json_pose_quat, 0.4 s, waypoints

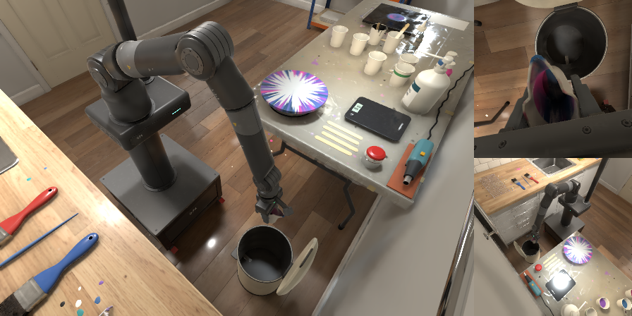R 663 86 590, 16 2 -99, 7 -100 0, 54. Camera 827 -291 1457, -40 46 -80, 77 64 -1
{"arm": {"position": [0.663, 0.086, 0.590], "rotation": [0.005, -0.996, -0.037, -0.082], "gripper": 0.054}}

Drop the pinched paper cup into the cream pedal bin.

{"arm": {"position": [0.697, 0.034, 0.448], "rotation": [0.002, -0.996, -0.021, -0.085], "gripper": 0.051}}
